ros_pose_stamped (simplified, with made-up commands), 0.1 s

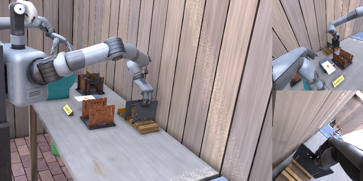R 586 -390 152, -2 -8 -100, -21 -97 9, 0, tips 17 39 122, 24 53 125, 6 51 124, -13 49 121. L 419 164 331, -21 -41 -89, -86 51 -4, 96, tips 17 13 122, 29 -106 123, 6 -107 125, -18 -107 121. Camera -645 -1295 751, 74 59 -33, 65 -75 10
right_pose: {position: {x: 0.5859, y: -0.3902, z: 0.1520}, orientation: {x: 0.993, y: -0.106, z: -0.007, w: 0.043}}
right_gripper: {position: 0.0000}
right_thumb: {thumb_x: 0.0166, thumb_y: 0.0393, thumb_z: 0.1224}
right_index: {index_x: 0.0240, index_y: 0.0531, index_z: 0.1249}
right_middle: {middle_x: 0.0056, middle_y: 0.0514, middle_z: 0.1235}
right_ring: {ring_x: -0.0127, ring_y: 0.0489, ring_z: 0.1213}
left_pose: {position: {x: 0.4194, y: 0.1638, z: 0.3311}, orientation: {x: 0.475, y: -0.847, z: 0.133, w: 0.199}}
left_gripper: {position: 0.0960}
left_thumb: {thumb_x: 0.0169, thumb_y: 0.0126, thumb_z: 0.1220}
left_index: {index_x: 0.0291, index_y: -0.1060, index_z: 0.1235}
left_middle: {middle_x: 0.0056, middle_y: -0.1069, middle_z: 0.1246}
left_ring: {ring_x: -0.0180, ring_y: -0.1070, ring_z: 0.1210}

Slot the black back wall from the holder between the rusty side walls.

right_pose: {position: {x: 0.5850, y: -0.3894, z: 0.1963}, orientation: {x: 0.993, y: -0.107, z: -0.007, w: 0.042}}
right_thumb: {thumb_x: 0.0218, thumb_y: 0.0731, thumb_z: 0.1033}
right_index: {index_x: 0.0220, index_y: 0.0293, index_z: 0.1127}
right_middle: {middle_x: 0.0056, middle_y: 0.0435, middle_z: 0.1195}
right_ring: {ring_x: -0.0118, ring_y: 0.0423, ring_z: 0.1181}
left_pose: {position: {x: 0.4184, y: 0.1645, z: 0.3313}, orientation: {x: 0.474, y: -0.847, z: 0.133, w: 0.199}}
